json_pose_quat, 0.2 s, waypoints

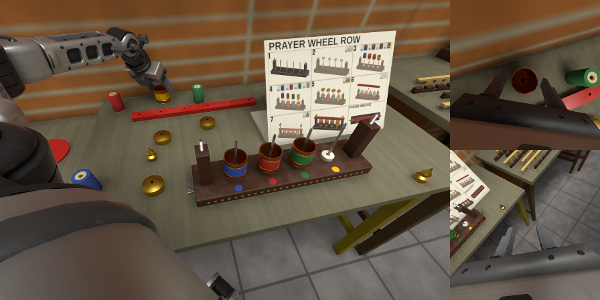R 413 -339 1017, 70 10 -71, 15 -99 0, 43. L 467 634 814, 47 18 -87, 35 -94 0, 69. Base. Head 38 47. Camera 103 50 1170, 54 43 -73, 62 -78 0
{"right": {"position": [0.413, -0.339, 1.017], "rotation": [0.028, -0.921, -0.068, -0.382], "gripper": 0.043}, "left": {"position": [0.467, 0.634, 0.814], "rotation": [0.046, -0.950, -0.174, -0.254], "gripper": 0.069}, "base": [0.000, 0.000, 0.000], "head": [0.668, 0.812]}

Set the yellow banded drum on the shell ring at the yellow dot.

{"left": {"position": [0.467, 0.634, 0.809]}}
